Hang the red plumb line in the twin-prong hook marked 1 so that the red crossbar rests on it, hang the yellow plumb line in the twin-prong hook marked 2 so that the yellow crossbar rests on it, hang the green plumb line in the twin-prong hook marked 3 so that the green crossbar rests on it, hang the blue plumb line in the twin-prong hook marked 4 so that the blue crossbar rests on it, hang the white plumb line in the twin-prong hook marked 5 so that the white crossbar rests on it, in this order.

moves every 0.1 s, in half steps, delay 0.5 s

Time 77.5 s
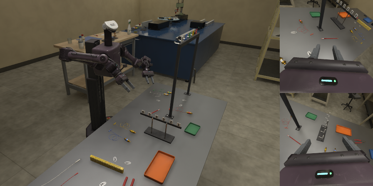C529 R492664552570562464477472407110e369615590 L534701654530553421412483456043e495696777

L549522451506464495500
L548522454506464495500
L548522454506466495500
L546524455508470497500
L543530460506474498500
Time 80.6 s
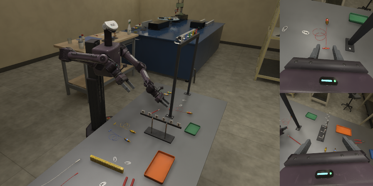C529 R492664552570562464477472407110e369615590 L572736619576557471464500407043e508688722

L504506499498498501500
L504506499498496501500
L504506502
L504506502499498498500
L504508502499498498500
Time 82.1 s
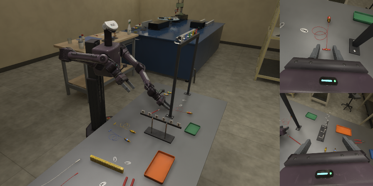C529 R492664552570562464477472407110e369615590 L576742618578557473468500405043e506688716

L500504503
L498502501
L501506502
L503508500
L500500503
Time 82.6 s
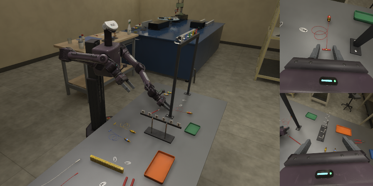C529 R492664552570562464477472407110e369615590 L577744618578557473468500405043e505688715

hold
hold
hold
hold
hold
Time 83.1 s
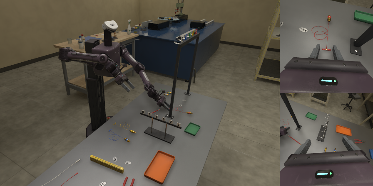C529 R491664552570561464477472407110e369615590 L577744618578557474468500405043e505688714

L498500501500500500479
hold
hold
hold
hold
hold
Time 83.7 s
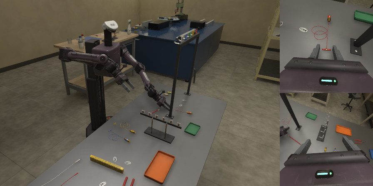C529 R492664552570561464477472407110e369615590 L577744618578557474468500405043e505688715

hold
L500500503500500500490
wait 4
L497494502
L494488505
L488468507
L481450512
L475430516
L473416520499502498500
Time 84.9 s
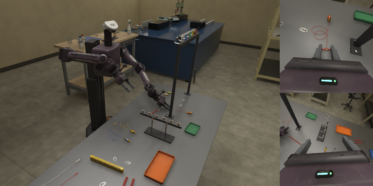C529 R492664552570562464477472407110e369615590 L577744618578557474468500405029e505688715

L471406522498502497500
L472402523499502496500
L471398524499504496500
L471398524498504494500
L471398524498502494500
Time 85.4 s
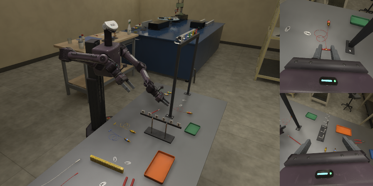C529 R492664552570561464477472407110e369615590 L572729621578556473467500406029e510687724

L471398524498502494500
L471398524498504497500
L471398524498504497500
L471398524498504494500
L471398524498502494500
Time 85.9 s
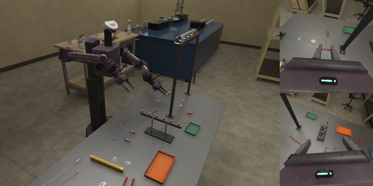C529 R492664552570561464477472407110e369615590 L565705626579553470464500407029e513686732

L471398524498502494500
L471400524499504496500
L471400524498504497500e489500466
L471398524496502495500e494492462
L471400524498502494500e497484455
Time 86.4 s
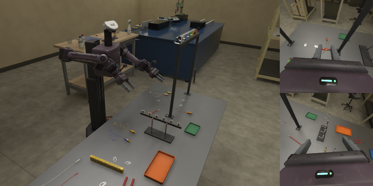C529 R492664552570562464477472407110e369615590 L557678632580548466461500408029e511688733

L471402524498504494500
L474410522
L477420520498502497500
L481432514498502497500
L484440512498500497500
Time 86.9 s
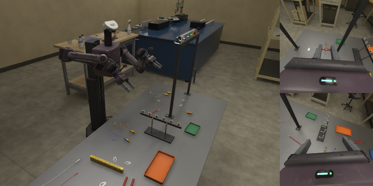C529 R492664552570562464477472407110e369615590 L548648639581544462458500409029e508689721

L489446508498500497500
L498448504
L518452491
L538454481500500497500
L554456472
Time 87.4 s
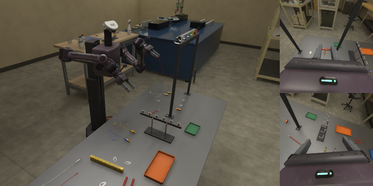C529 R492664552570562464477472407110e369615590 L543627643582541459455500410029e507682710

L566458468
L569458469
L567458473
L568460491497502500500
L566462515
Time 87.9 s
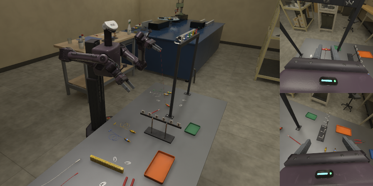C529 R492664552570561464477472407110e369615590 L550614639582540459455500410029e509670704

L558458544499502498500
L545448566
L531446579499502498500
L525448584499502498500
L525454586499502498500
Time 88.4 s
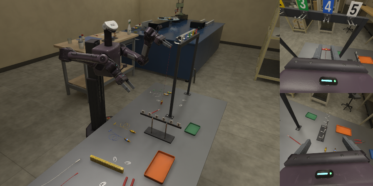C529 R492664552570561464477472407110e369615590 L568605634581541459455500411029e511659703

L527460587
L533466588
L537472587499502498500
L542482583
L546488578502502499500e512470523
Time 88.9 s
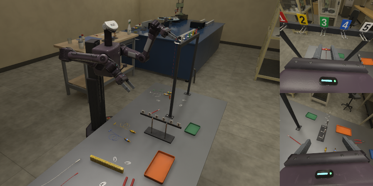C529 R492664552570561464477472407110e369615590 L579591654581539456453500412029e514651704

L551492575e518464531
L551496569499502498500e519468538
L548498564e518476541
L540498557e517478542
L528498541500502500500
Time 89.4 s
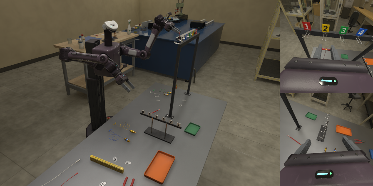C529 R492664552570562464477472407110e369615590 L591585677580539455451500413029e516645708

L514496525
L504498512
L499498506
hold
hold
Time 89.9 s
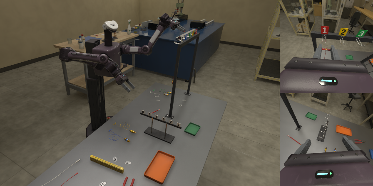C529 R492664552570561464477472407110e369615590 L603584692580539454450500414029e520637718

hold
hold
hold
L495500504
hold
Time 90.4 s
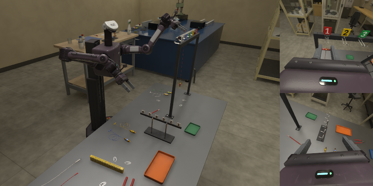C529 R492664552570561464477472407110e368615590 L604584693580539453449500414029e520637719

L496498505
hold
hold
hold
hold
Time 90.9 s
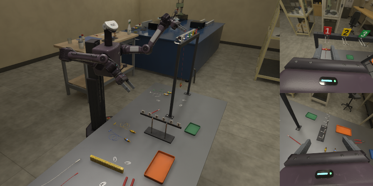C529 R492664552570562464477472407110e369615590 L604585693580539453449500414029e520637719

hold
L503498500
L509500496
L512500493
L514500492499500498500
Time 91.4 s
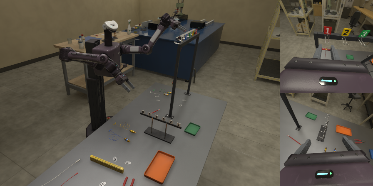C529 R492664552570562464477472407110e369615590 L604584693580539453449500414029e520637719

L514500492
L514500492
L516498491
L516498491499500498500
L514500492
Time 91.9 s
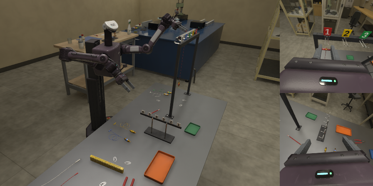C529 R492664552570562464477472407110e369615590 L606585691580539453449500414029e521637720

L515502494
L515502494
L515504494
L515508494
L515512494
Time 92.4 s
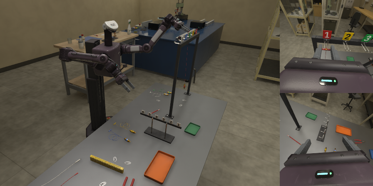C529 R492664552570562464477472407110e368615590 L612585688580538453450500414029e522635724

L511512494
L508508497500500500517
hold
hold
hold
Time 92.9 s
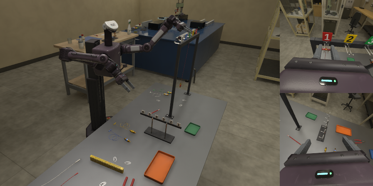C529 R492664552570562464477472407110e368615590 L616587685580538453450500414029e522634726

hold
hold
hold
hold
hold
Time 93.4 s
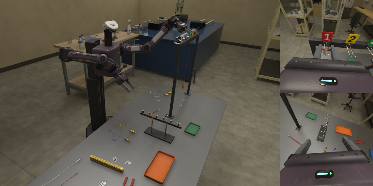C529 R492664552570562464477472407110e368615591 L618589684580538453450500414041e522634727

hold
hold
hold
hold
hold
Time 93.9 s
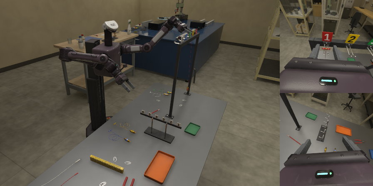C529 R492664552570562464477472407110e369615590 L618589684580538453450500414046e522634727

hold
hold
hold
hold
hold
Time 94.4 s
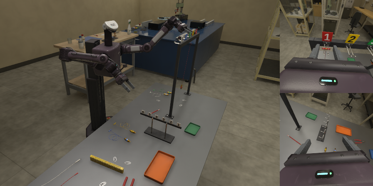C529 R492664552570562464477472407110e368615590 L618589684580538453450500414046e522634727

hold
hold
hold
hold
hold
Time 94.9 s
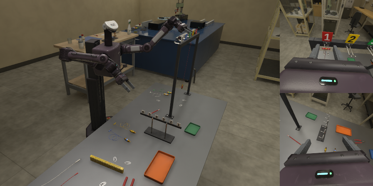C529 R492664552570562464477472407110e368615590 L618589684580538453450500414046e522634727

hold
hold
hold
hold
hold
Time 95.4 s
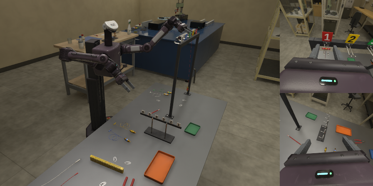C529 R492664552570562464477472407110e368615590 L618589684580538453450500414046e522634727

hold
hold
hold
hold
hold
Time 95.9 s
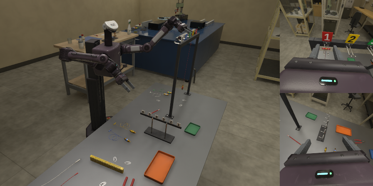C529 R492664552570562464477472407110e368615590 L618589684580538453450500414046e522634727

hold
hold
hold
hold
hold
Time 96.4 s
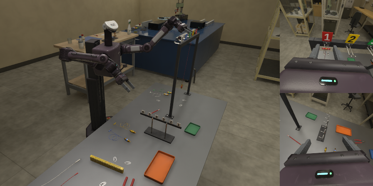C529 R492664552570562464477472407110e368615590 L618589684580538453450500414046e522634727

hold
hold
hold
hold
hold
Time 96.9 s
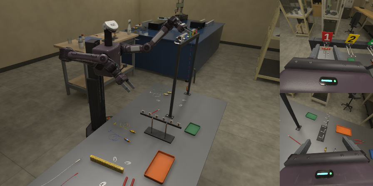C529 R492664552570562464477472407110e368615590 L618589684580538453450500414046e522634727

hold
hold
hold
hold
hold
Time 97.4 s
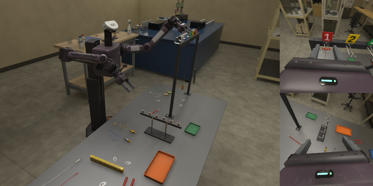C529 R492664552570562464477472407110e368615590 L618589684580538453450500414046e522634727

hold
hold
hold
hold
hold
